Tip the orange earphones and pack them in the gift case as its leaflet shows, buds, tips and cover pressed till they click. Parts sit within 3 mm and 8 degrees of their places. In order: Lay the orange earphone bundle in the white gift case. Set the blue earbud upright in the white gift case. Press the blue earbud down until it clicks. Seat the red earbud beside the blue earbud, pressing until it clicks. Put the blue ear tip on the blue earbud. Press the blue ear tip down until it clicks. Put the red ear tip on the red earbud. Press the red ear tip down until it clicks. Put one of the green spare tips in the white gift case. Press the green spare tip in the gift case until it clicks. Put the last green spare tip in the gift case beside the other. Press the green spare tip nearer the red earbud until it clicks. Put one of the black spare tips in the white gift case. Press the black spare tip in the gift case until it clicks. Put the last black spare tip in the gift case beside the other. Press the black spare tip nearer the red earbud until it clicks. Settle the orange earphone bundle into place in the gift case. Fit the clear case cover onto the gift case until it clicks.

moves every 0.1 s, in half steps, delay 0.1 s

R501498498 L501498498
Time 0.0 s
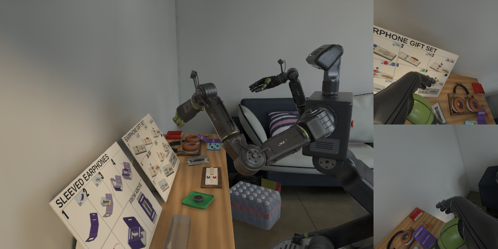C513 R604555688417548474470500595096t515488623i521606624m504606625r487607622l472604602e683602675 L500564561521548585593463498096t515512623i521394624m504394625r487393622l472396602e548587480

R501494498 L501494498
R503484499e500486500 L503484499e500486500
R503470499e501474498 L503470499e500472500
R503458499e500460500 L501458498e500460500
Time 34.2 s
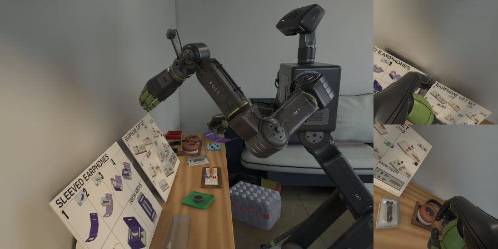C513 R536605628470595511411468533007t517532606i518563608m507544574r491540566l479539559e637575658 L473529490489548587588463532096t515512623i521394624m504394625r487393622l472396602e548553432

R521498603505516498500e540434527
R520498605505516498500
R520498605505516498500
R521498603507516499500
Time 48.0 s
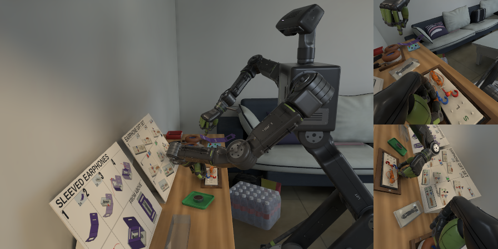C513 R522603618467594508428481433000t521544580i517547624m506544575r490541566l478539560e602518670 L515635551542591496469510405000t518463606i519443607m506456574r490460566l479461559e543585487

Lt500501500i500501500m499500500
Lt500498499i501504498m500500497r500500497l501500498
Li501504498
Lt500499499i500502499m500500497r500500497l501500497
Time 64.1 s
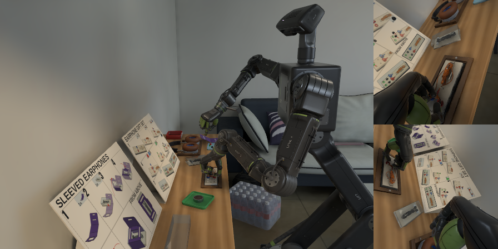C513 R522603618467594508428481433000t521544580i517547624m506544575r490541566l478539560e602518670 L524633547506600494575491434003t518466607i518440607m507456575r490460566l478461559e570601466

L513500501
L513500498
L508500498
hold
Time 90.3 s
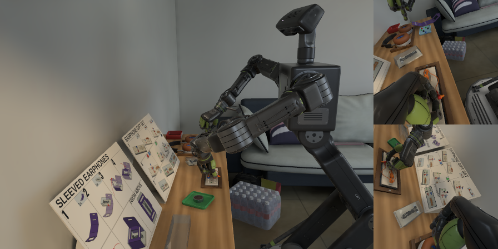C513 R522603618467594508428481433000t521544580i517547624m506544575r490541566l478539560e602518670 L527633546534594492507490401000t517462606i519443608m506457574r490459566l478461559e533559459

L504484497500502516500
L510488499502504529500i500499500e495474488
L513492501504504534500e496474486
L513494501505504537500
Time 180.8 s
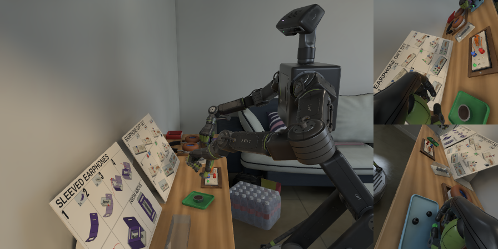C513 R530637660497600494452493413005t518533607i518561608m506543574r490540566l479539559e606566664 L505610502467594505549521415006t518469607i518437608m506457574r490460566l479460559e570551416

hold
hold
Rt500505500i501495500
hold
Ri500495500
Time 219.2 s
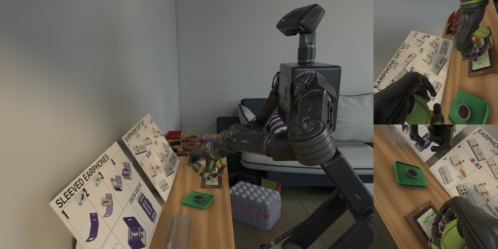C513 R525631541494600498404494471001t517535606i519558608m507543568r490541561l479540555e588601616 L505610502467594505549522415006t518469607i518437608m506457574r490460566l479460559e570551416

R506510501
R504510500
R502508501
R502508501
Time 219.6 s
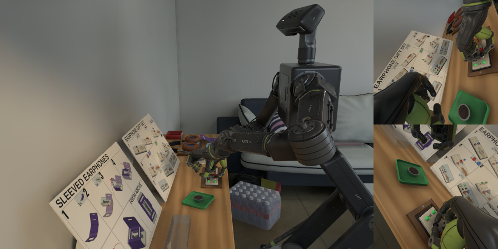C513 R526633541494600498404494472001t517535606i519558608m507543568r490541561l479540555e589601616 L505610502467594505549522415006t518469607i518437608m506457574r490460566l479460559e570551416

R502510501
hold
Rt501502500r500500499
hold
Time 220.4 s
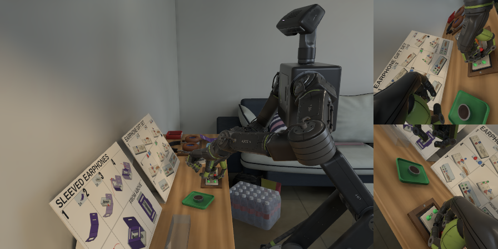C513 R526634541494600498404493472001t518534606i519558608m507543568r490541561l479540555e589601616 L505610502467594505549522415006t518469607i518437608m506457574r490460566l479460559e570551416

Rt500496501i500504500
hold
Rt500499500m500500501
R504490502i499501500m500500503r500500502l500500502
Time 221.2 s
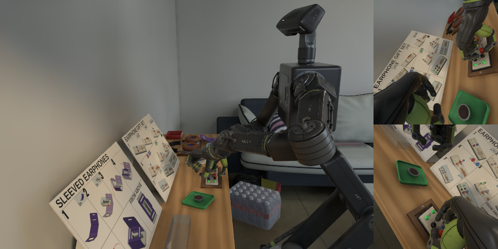C513 R528631542494600498404493472006t518531606i518562608m507543572r490541564l479540557e590601617 L505610502467594505549522415006t518469607i518437608m506457574r490460566l479460559e570551416

R514498503r500500502
Rr500499501l500499501
Rm500500501r500499501l500500501
hold
Rl501500501
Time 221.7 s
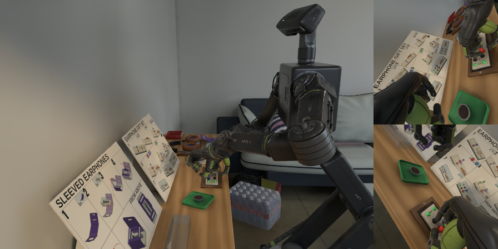C513 R529631542494600499404494472006t518531606i518562608m507543574r490540566l478539559e591601617 L505610502467594505549522415006t518469607i518437608m506457574r490460566l479460559e570551416

hold
R502502501
R502508501
R502512501
R503512504
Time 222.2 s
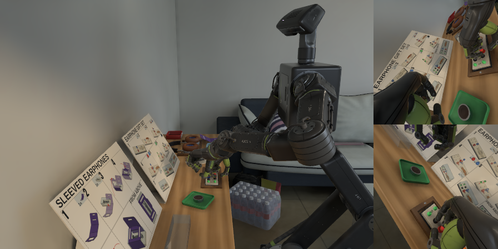C513 R529633542494600498404493471006t518531606i518562607m507543574r490540566l479539559e592602617 L505610502467594505549522415006t518469607i518437608m506457574r490460566l479460559e570551416

R502514505i500501501
R501516507
R503514506
Ri499502503
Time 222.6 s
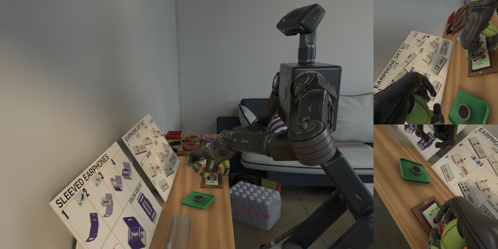C513 R529634542493600498404492471006t518531606i519561606m507543574r490540566l479539559e592602617 L505610502467594505549522415006t518469607i518437608m506457574r490460566l479460559e570551416

hold
Ri499503504
R503512506i499503504
hold
Ri499504505
R503502506t500501500i499501502
R503484506t500503499i500500501m500500498r500501498l500500498e489494503
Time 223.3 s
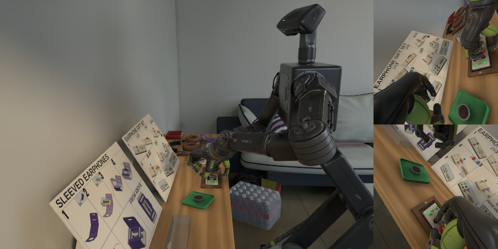C513 R529634542493600497405492471006t518531606i518562606m507543574r490540566l479539559e592602617 L505610502467594505548522415006t518469607i518437608m506457574r490460566l479460559e570551416

R500470509501504498500m500500497r500500497
R498460512500506500500i500498499m500500497r500500497l500500497
R500464525499512497500m500500497r500500497
R500472546500522496500t500499500m499500503r500500502l500500502
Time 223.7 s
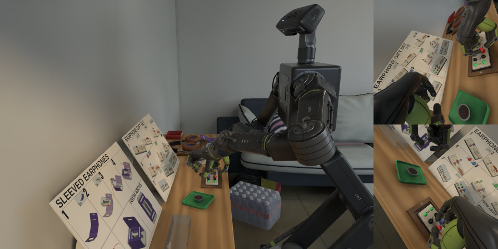C513 R529628544494600498404493475003t518534605i518561607m507543571r490540563l479539557e591601618 L505610502467594505549522415006t518469607i518437608m506457574r490460566l479460559e570551416

R497482560501530494500t500501500i500499500m500500501r500500501l500500501
R495492563501532494500t500499501i500501501m500501503r500500503l500500503
R495502563500532496500t500501500i500499500m500501500r500500501l500500501
R497508564500532496500t500499501i500500501m500500502r500500502l500500501e514498517
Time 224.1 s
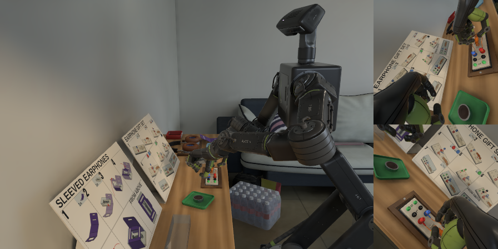C513 R528625557498600499400498496003t518534606i518561607m507543573r490540565l479539559e594601621 L505610502467594505549522415006t518469607i518437608m506457574r490460566l479460559e570551416

R498508549500524496500
R498504524501512498500
hold
hold
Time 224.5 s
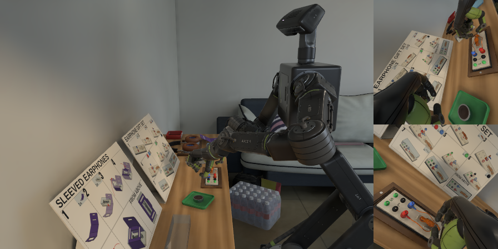C513 R527627565500600500401500510003t518534606i518561608m507543574r490540566l478539559e595601623 L505610502467594505548522415006t518469607i518437608m506457574r490460566l479460559e570551416

hold
hold
R504512502
R504526500
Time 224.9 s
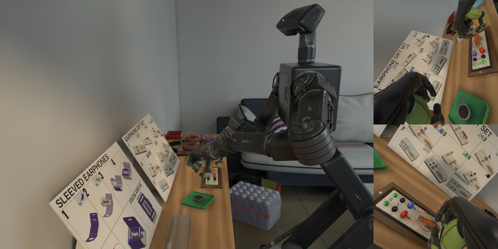C513 R527627565500600500401500510004t518534606i518561608m507543574r490540566l478539559e595601623 L505610502467594505549522415006t518469607i518437608m506457574r490460566l479460559e570551416

R504526500
R502516501
R502508501
R504506502
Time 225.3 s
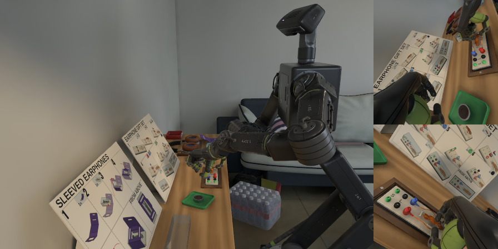C513 R528632565500600500401500510004t518534606i518561608m507543574r490540566l478539559e597601623 L505610502467594505549522415006t518469607i518437608m506457574r490460566l479460559e570551416

R506504501
R508502502
R509502500
R509502500
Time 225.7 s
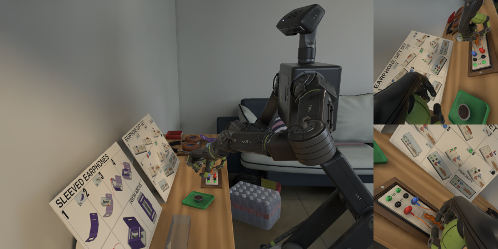C513 R528632564499600500401499510003t518534606i518560607m507543574r490540566l478539559e598602623 L505610502467594505549522415006t518469607i518437608m506457574r490460566l479460559e570551416

hold
hold
hold
hold
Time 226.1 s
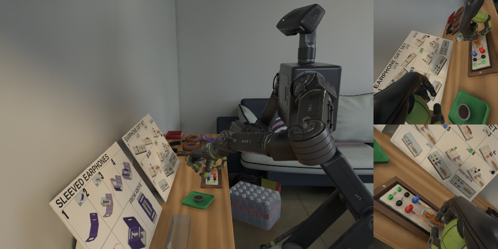C513 R529632564499600500401499510003t518534606i518560608m507543574r490540566l478539559e598602623 L505610502467594505549522415006t518469607i518437608m506457574r490460566l479460559e570551416

R504496502i499500501
R504490502
R501484503
R499478502i500500499
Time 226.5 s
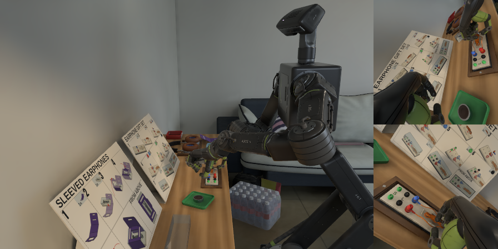C513 R529631564500600500401500510004t518533606i518561609m507543574r490540566l478539559e598602623 L505610502467594505549522415006t518469607i518437608m506457574r490460566l479460559e570551416

R497472501
R495472502
R497480501
hold
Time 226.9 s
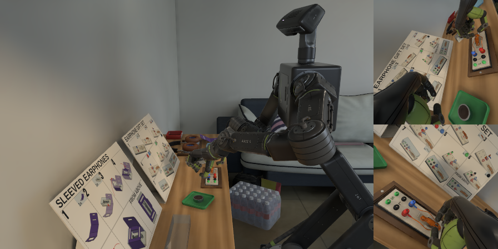C513 R528626565500600500401500510004t518533607i518561608m507543574r490540566l478539559e595601622 L505610502467594505549522415006t518469607i518437608m506457574r490460566l479460559e570551416

hold
hold
R503510515
R505522528
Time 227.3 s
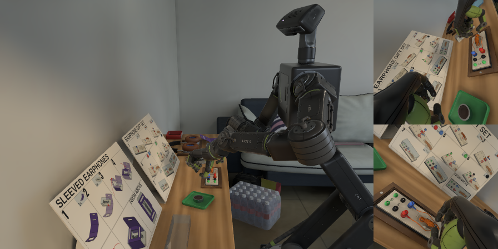C513 R528627565500600500401500510004t518533607i518561608m507543574r490540566l478539559e596601623 L505610502467594505549522415006t518469607i518437608m506457574r490460566l479460559e570551416

R508526527
R506522517e512496520
R504514509e505496512
R504508505
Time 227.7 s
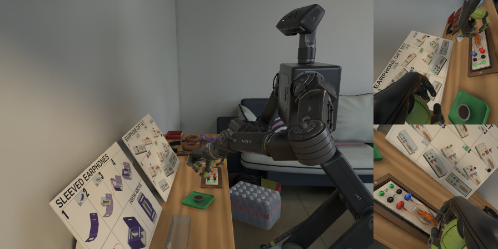C513 R529632569500600500401500510004t518533607i518561608m507543574r490540566l478539559e599600627 L505610502467594505548522415006t518469607i518437608m506457574r490460566l479460559e570551416

R504504502
R504504500
R504502500
hold
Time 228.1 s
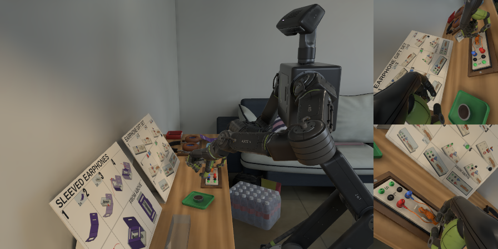C513 R529632569500600500401500510004t518533607i518561607m507543574r490540566l478539559e600600627 L505610502467594505549522415006t518469607i518437608m506457574r490460566l479460559e570551416

hold
Ri500500501
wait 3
R502498501
R502496501
R502494501
hold
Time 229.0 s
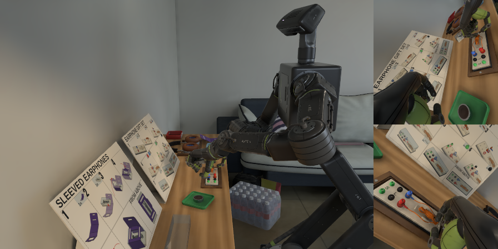C513 R530632569500600500401500510004t518533607i518561608m507543574r490540566l478539559e600600627 L505610502467594505549522415006t518469607i518437608m506457574r490460566l479460559e570551416

R502492501
R500486500
R499480497
R498474495
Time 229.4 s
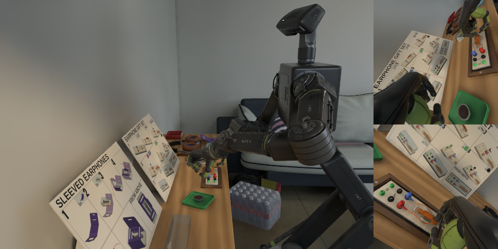C513 R529630569500600500401500510004t518533607i518561608m507543574r490540566l478539559e599600627 L505610502467594505549522415006t518469607i518437608m506457574r490460566l479460559e570551416

R496470491
R497478494
hold
hold
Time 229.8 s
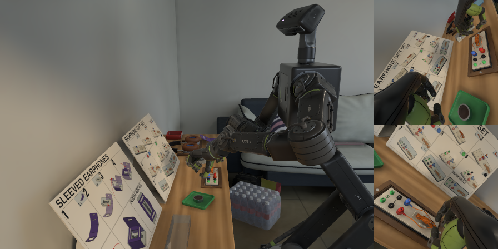C513 R529626567500600500401500510004t518533607i518561608m507543574r490540566l478539559e596600625 L505610502467594505549522415006t518469607i518437608m506457574r490460566l479460559e570551416

hold
R498514495
R495528488
R497528489
R498520495
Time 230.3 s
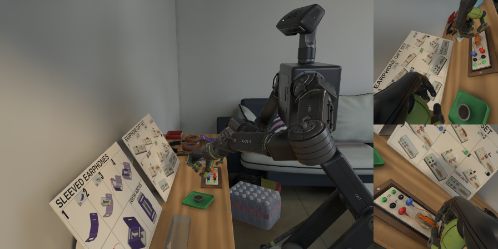C513 R528630566500600500401500510004t518533607i518561608m507543574r490540566l478539559e597601623 L505610502467594505549522415006t518469607i518437608m506457574r490460566l479460559e570551416

R501514498
R502510501
R502506501
hold
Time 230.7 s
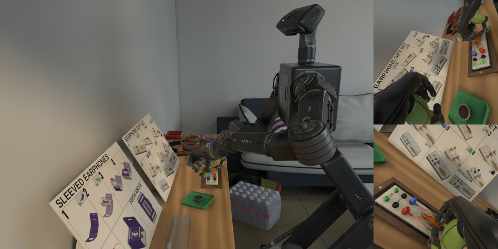C513 R527632565499600500401499510003t518533607i518560607m507543574r490540566l478539559e597601623 L505610502467594505549522415006t518469607i518437608m506457574r490460566l479460559e570551416

hold
R506504501
hold
R506504501
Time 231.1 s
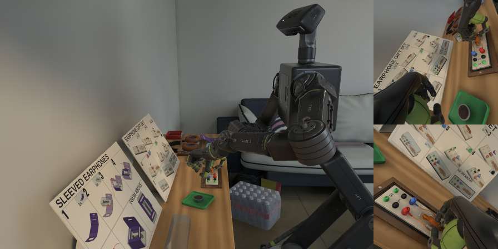C513 R527632565499600500401499510004t518533607i518560607m507543574r490540566l478539559e598602623 L505610502467594505549522415006t518469607i518437608m506457574r490460566l479460559e570551416

R506504501
R508504502
Ri499501502
hold
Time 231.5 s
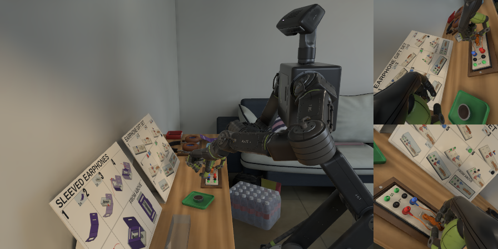C513 R528632565499600500401499510004t518533607i518560607m507543574r490540566l478539559e598602623 L505610502467594505549522415006t518469607i518437608m506457574r490460566l479460559e570551416

hold
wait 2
R506506501
hold
R508504502
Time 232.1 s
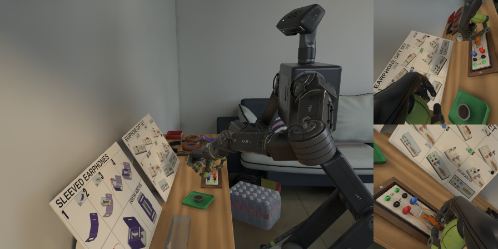C513 R528632565499600500401499511004t518533607i518560607m507543574r490540566l478539559e598602623 L505610502467594505549522415006t518469607i518437608m506457574r490460566l479460559e570551416

hold
Ri499501502
R504506502
Ri499502502
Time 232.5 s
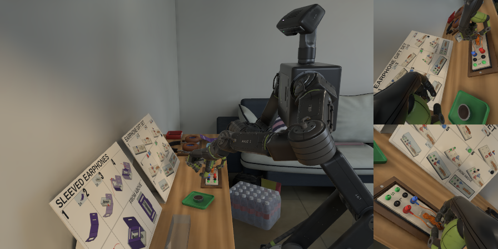C513 R528632565499600500401499510003t518533607i518560607m507543574r490540566l478539559e598602623 L505610502467594505548522415006t518469607i518437608m506457574r490460566l479460559e570551416

hold
hold
R504504502
R502504501i499503503
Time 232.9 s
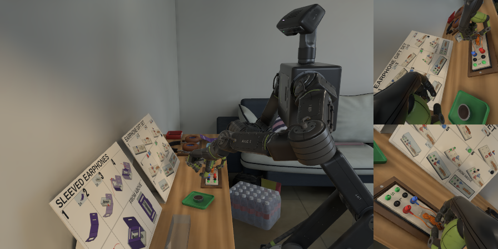C513 R528632565499600500401499510003t518533607i518560607m507543574r490540566l478539559e598602623 L505610502467594505548522415006t518469607i518437608m506457574r490460566l479460559e570551416

R502502501
hold
R504500502
hold
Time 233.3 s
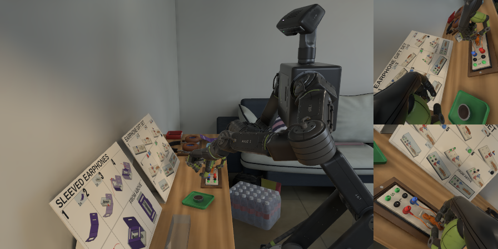C513 R528632565499600500401499510004t518533607i518562609m507543574r490540566l478539559e598602623 L505610502467594505549522415006t518469607i518437608m506457574r490460566l479460559e570551416

R504500502
R503498504i500499500
R503496504
R503488504i500499499
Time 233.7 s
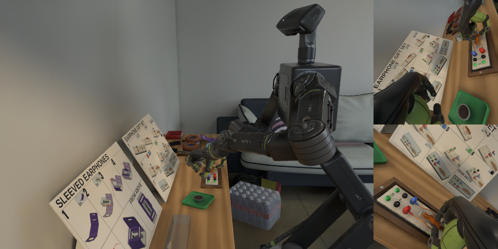C513 R528631565500600500401500510004t518533607i518562610m507543574r490540566l478539559e598602623 L505610502467594505549522415006t518469607i518437608m506457574r490460566l479460559e570551416

R503480504
R502474508i500499499e489492508
R504472514i500499499
R505480512
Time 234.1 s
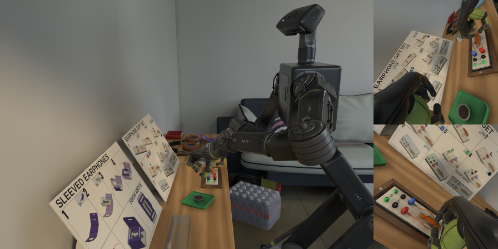C513 R528627566500600500401500510004t518533607i518561609m507543574r490540566l478539559e596600625 L505610502467594505549522415006t518469607i518437608m506457574r490460566l479460559e570551416

hold
hold
hold
R490508497499500486500
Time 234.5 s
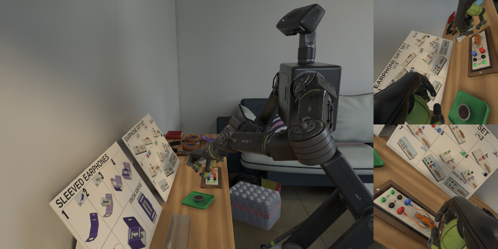C513 R529626567500600500401500510004t518533607i518561608m507543574r490540566l478539559e596600625 L505610502467594505549522415006t518469607i518437608m506457574r490460566l479460559e570551416

R479518493498500474500
R479520493497500476500
R488518498497500485500
R497516501498500492500
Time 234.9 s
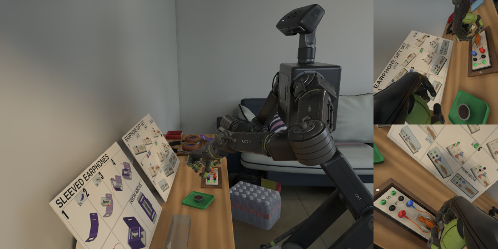C513 R525630566516599499402516510004t518533607i518561608m507543574r490540566l478539559e590600620 L505610502467594505549522415006t518469607i518437608m506457574r490460566l479460559e570551416

R502512501
R504506500
hold
hold
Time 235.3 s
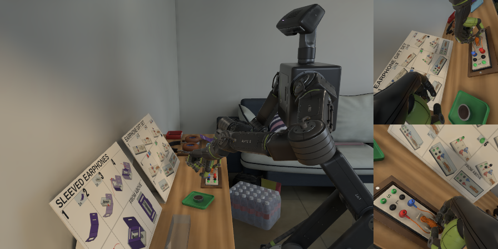C513 R526632566517598498402518510004t518533607i518561608m507543574r490540566l478539559e590600620 L505610502467594505549522415006t518469607i518437608m506457574r490460566l479460559e570551416

R504500502
R506500501
hold
hold
hold
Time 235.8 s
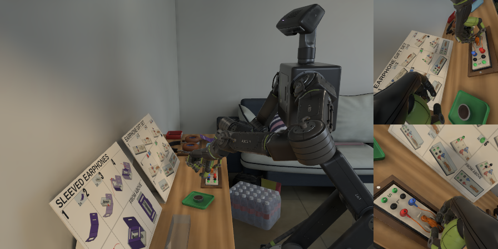C513 R526632566517598498402517510004t518533607i518561608m507543574r490540566l478539559e591600620 L505610502467594505549522415006t518469607i518437608m506457574r490460566l479460559e570551416

hold
hold
hold
R504496502
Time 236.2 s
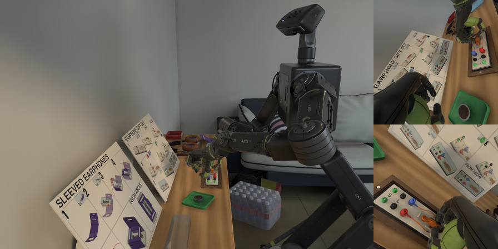C513 R526632566517598498402518510004t518533607i518561608m507543574r490540566l478539559e591600620 L505610502467594505549522415006t518469607i518437608m506457574r490460566l479460559e570551416

hold
hold
R503498499
hold
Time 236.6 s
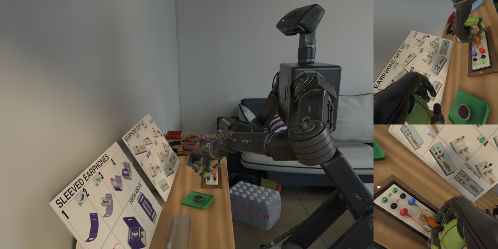C513 R526632566517598498402518510004t518533607i518561608m507543574r490540566l478539559e591600620 L505610502467594505549522415006t518469607i518437608m506457574r490460566l479460559e570551416

R504496500
hold
hold
hold
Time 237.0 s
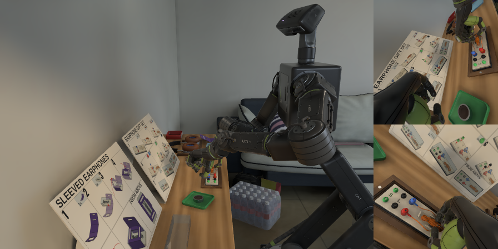C513 R527632565517598498402518510004t518533607i518561608m507543574r490540566l478539559e591600620 L505610502467594505549522415006t518469607i518437608m506457574r490460566l479460559e570551416

hold
hold
hold
R504498502
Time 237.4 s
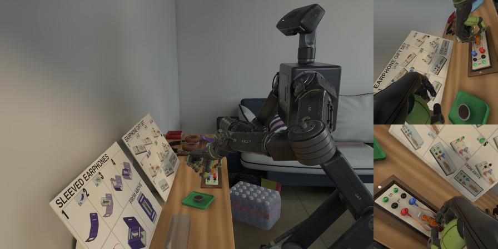C513 R527632565517598498402518510004t518533607i518561608m507543574r490540566l478539559e591600620 L505610502467594505549522415006t518469607i518437608m506457574r490460566l479460559e570551416

hold
hold
R504498502
hold
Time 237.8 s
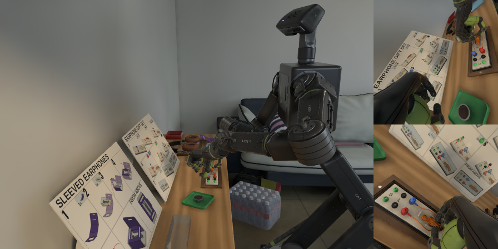C513 R527632565517598498402517510004t518533607i518561608m507543574r490540566l478539559e591600621 L505610502467594505549522415006t518469607i518437608m506457574r490460566l479460559e570551416

hold
hold
hold
R503498499
R504498500
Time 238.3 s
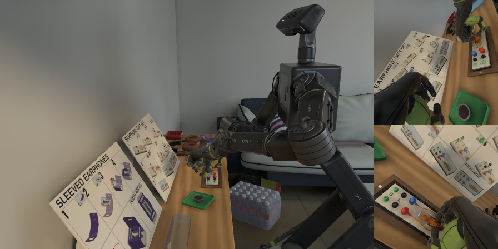C513 R527632566517598498402518510004t518533607i518561608m507543574r490540566l478539559e591600620 L505610502467594505549522415006t518469607i518437608m506457574r490460566l479460559e570551416

hold
hold
hold
hold
